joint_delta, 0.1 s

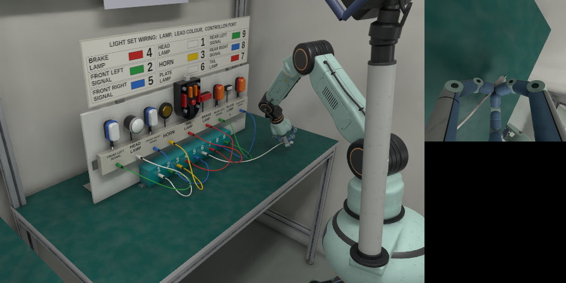R joints 28 42 91 140 -44 -1, 412 -385 51, -20 -48 -85, -97 -1 24, 5, tips 0 -11 132, 8 5 129, -9 6 132. Torso joints 254. Base. Camera -205 989 774, 54 -71 -44, -79 -62 2

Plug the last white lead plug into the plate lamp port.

R481455555406548526495t500503498i499500499m504497497 B500500500
